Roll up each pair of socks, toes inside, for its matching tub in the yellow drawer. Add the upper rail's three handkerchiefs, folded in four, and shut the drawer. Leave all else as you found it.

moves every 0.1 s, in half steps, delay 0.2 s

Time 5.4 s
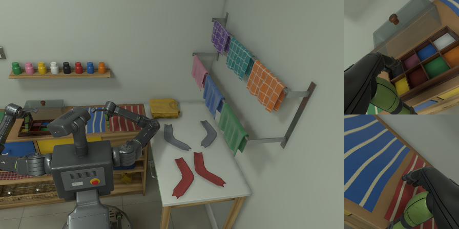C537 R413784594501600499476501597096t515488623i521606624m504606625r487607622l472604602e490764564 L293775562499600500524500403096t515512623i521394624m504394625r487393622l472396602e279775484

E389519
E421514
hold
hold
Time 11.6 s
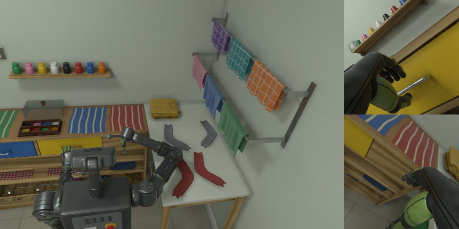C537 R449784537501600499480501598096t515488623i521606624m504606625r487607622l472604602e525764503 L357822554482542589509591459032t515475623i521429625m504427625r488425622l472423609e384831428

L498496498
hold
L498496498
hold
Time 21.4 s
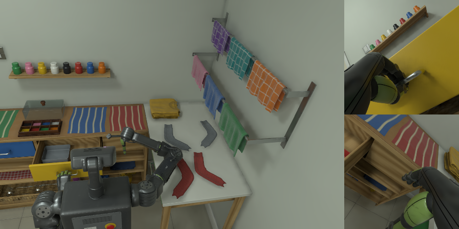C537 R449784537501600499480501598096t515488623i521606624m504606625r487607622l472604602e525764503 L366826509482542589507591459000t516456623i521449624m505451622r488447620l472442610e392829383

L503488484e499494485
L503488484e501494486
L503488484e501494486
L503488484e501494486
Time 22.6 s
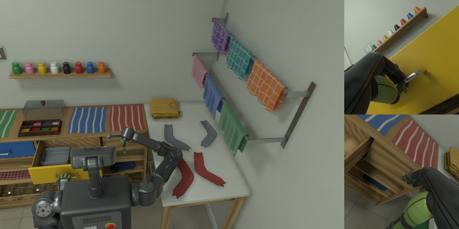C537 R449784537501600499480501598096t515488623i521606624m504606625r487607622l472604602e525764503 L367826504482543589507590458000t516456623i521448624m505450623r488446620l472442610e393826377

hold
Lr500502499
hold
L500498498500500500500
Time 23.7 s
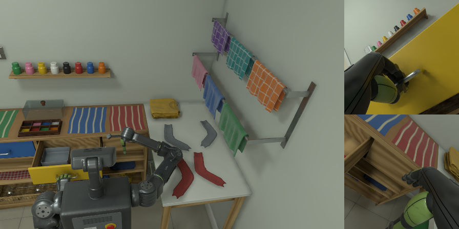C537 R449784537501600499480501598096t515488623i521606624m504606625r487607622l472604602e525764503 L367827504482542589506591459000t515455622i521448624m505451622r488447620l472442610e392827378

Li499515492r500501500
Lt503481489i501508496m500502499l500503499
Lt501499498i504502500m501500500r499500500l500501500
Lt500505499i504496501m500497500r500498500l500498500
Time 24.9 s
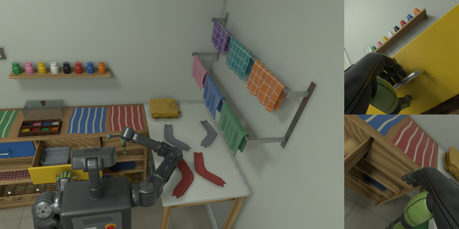C537 R449784536500600499480501598096t515488623i521606624m504606625r487607622l472604602e525764503 L367827504482541589506591459038t514481623i522425626m504430625r488430621l473427610e392827378

hold
Lt501499500
Li500501500
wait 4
L500500500498500498500
hold
hold
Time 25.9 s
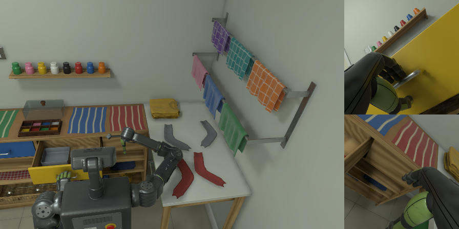C537 R450784536500600499480501598096t515488623i521606624m504606625r487607622l472604602e525764503 L367827504482542589506591459040t515481624i521426626m504426625r488425622l472423609e392827378

hold
L502492482
L505486466
L506486460502498500500
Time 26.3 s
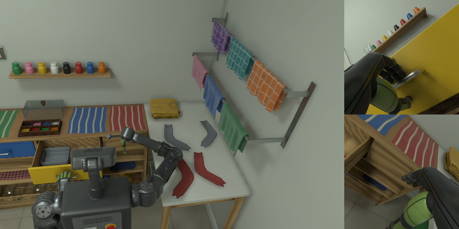C537 R449784536501600499480501598096t515488623i521606624m504606625r487607622l472604602e525764503 L367827504482542589507591458040t515481624i521426626m504426625r488425622l472423609e392827378

L505488464
L505490466e503480466
L505490468
L502494480
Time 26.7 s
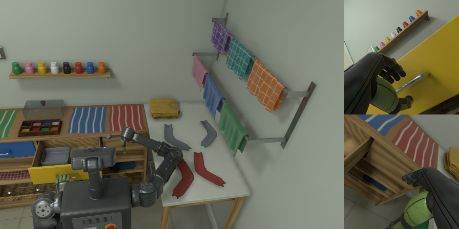C537 R450784536500600499480501598096t515488623i521606624m504606625r487607622l472604602e525764503 L369824496481542589507591459040t515481624i521426626m504426625r488425622l472423609e395823371

hold
L500500502
hold
hold
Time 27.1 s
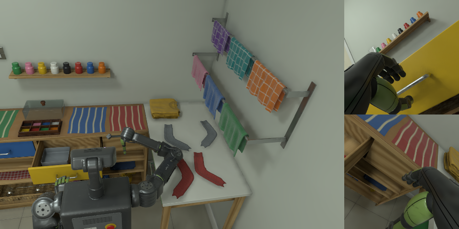C537 R450784536500600499480501598096t515488623i521606624m504606625r487607622l472604602e525764503 L369823492481542589507591459040t515481624i521426626m504426625r488425622l472423609e395820366

hold
R500496500 L500496500
R500490500e500490500 L500490500e500490500
R500478502e500478500 L500478500e500478500
R498468502e500468500 L498468500e500466500
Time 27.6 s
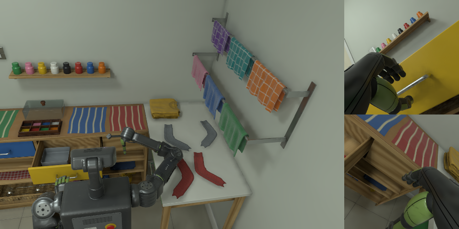C537 R450783536501600499480501598096t515488623i521606624m504606625r487607622l472604602e525764503 L370823493481542589507591459040t515481624i521426626m504426625r488425622l472423609e395820367

R498460500e500460500 L498460500e500460500
R498450500e498454502 L500450500e498458500
R500448500e498454502 L500448500e498458500
R500450500e498456502 L500452500e500458500
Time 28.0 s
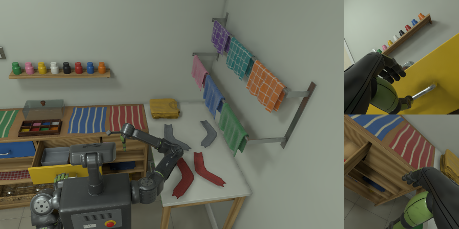C537 R449776536500600499480501598096t515488623i521606624m504606625r487607622l472604602e525757503 L369815492481542589507591459040t515481624i521426626m504426625r488425622l472423609e395814366

R498456500e500458500 L498456500e500458500
R498458500e500458500 L498458500e500458500
R498458500e500458500 L500458500e500458500
R500460500e500460500 L500460500e500460500
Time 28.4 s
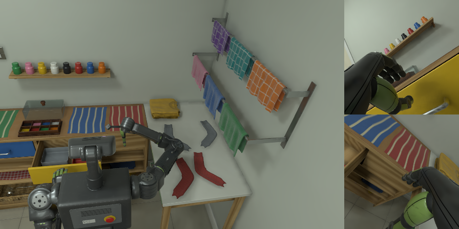C537 R449765536501600499480501598096t515488623i521606624m504606625r487607622l472604602e524747504 L369804492481542589507591459040t515481624i521426626m504426625r488425622l472423609e395805366

R500462500e500462500 L500462500e500462502
R500460500e500462500 L500462500e500462500
R500460500e500460500 L500462500e500460502
R498460500e500460500 L498460500e500460502
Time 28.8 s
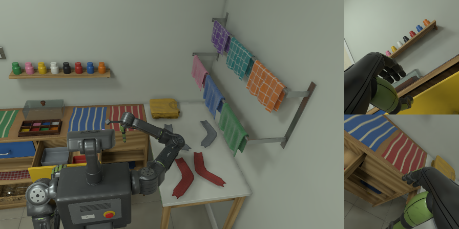C537 R450757536501600499480501598096t515488623i521606624m504606625r487607622l472604602e524738504 L370796492481542589507591459040t515481624i521426626m504426625r488425622l472423609e395796366

R498460500e500460500 L498458500e500460500
R498458500e500460500 L500458500e500460500
R500458500e500460500 L500458500e500460500
R500458500e500460500 L498460500e500460500
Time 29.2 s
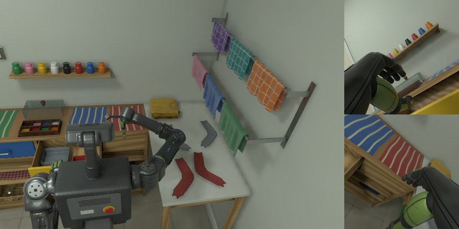C537 R449748536501600499480501598096t515488623i521606624m504606625r487607622l472604602e524730504 L370787492481542589507591459040t515481624i521426626m504426625r488425622l472423609e394787366

R500460500e500460500 L498460500e500460500
R498458500e500460500 L500460500e500460500
R498462500e500462500 L500462500e502460500
R500470500e502466498 L500470500e504460503
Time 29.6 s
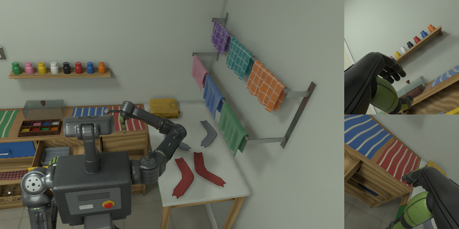C537 R450739537501600499480501598096t515488623i521606624m504606625r487607622l472604602e524721504 L369778493481542589507591459040t515481624i521426626m504426625r488425622l472423609e394778366

R500482498e502478498 L498482500e502472500
hold
hold
L500498498
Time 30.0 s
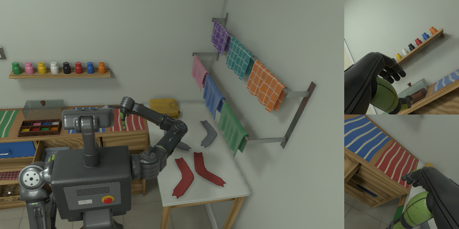C537 R450734537501600499480501598096t515488623i521606624m504606625r487607622l472604602e525714503 L369773493481542589507591459040t515481624i521426626m504426625r488425622l472423609e395770367

hold
hold
hold
B501501496
B502502489
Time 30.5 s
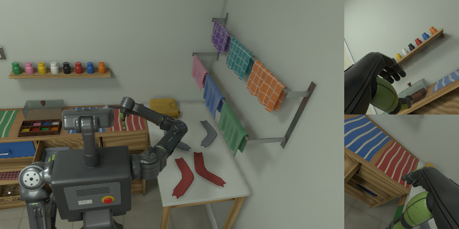C537 R450734537501600499480501598096t515488623i521606624m504606625r487607622l472604602e525714503 L370773493481542589507591459040t515481624i521426626m504426625r488425622l472423609e395770367

R498498500 B504504481
B505505475
B506506468
L498498500 B508507462
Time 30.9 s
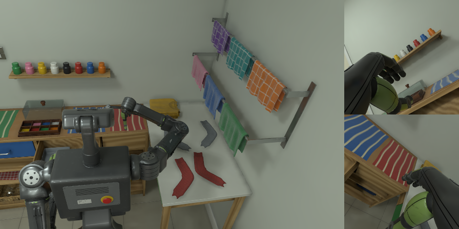C537 R453734537500600499483501599096t515488623i521606624m504606625r487607622l472604602e526714501 L371773495484542590506591459040t515481624i521426626m504426625r488425622l472423609e393770369

B509509456
B510510450
B511510444
B513511440
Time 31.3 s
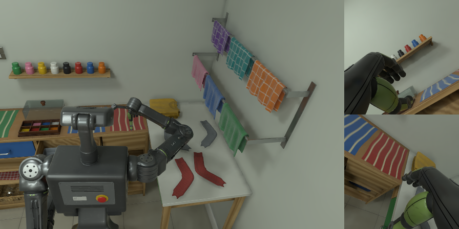C537 R463734537500600499494501600096t515488623i521606624m504606625r487607622l472604602e532714494 L377773505494542591501591458040t515481624i521426626m504426625r488425622l472423609e384770377

B514512435
B514513431
B515514427
B516514424
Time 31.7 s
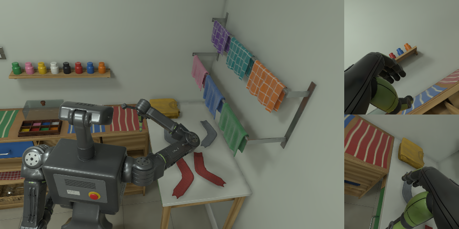C537 R480734535500600499512501599096t515488623i521606624m504606625r487607622l472604602e540714480 L390773519511542590494591459040t515481624i521426626m504426625r488425622l472423609e373770392

B517514421
B517515419
B517515417
B517515416
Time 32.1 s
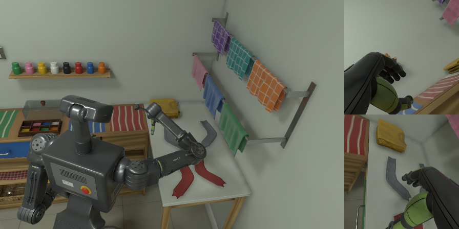C537 R500734529500600499535501594096t515488623i521606624m504606625r487607622l472604602e546714461 L409773534531542585484591461040t515481624i521426626m504426625r488425622l472423609e364770413

B517515416
B518516417
B518516418
B517515419
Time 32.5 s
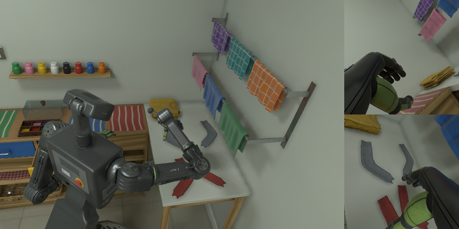C537 R520734516500600499557501582096t515488623i521606624m504606625r487607622l472604602e547714439 L433773544552542575475591467040t515481624i521426626m504426625r488425622l472423609e359770439

B516514420
B516514423
B516514426
B515513430
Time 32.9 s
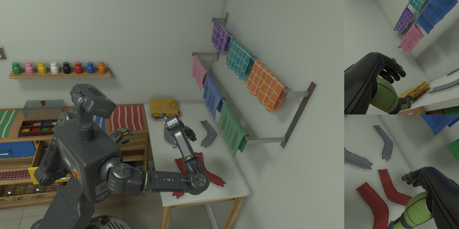C537 R536734500499600499576501565096t515488623i521606624m504606625r487607622l472604602e543714418 L458773548569542560468591474040t515481624i521426626m504426625r488425622l472423609e361770464

B514512433
B512511438
B511511443
B510510449
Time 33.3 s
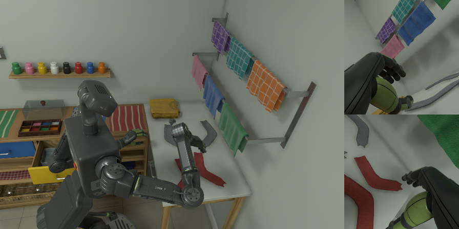C537 R546734482499600499588501548096t515488623i521606624m504606625r487607622l472604602e536714401 L481773546580542543463591481040t515481624i521426626m504426625r488425622l472423609e368770486

B510509454
B508508460
B507506467
B505505474
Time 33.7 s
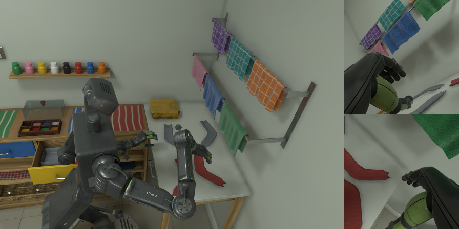C537 R551734468499600499594501533096t515488623i521606624m504606625r487607622l472604602e528714389 L497773542586542530460591488040t515481624i521426626m504426625r488425622l472423609e375770500

B504504480
B503503486
hold
hold
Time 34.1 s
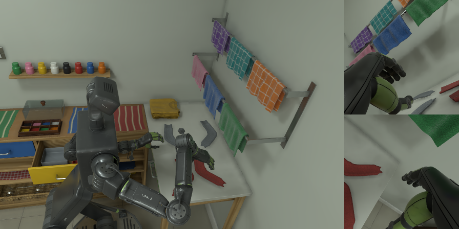C537 R553734460499600499597501525096t515488623i521606624m504606625r487607622l472604602e523714384 L505773538588542523459591491040t515481624i521426626m504426625r488425622l472423609e380770507

hold
hold
hold
hold
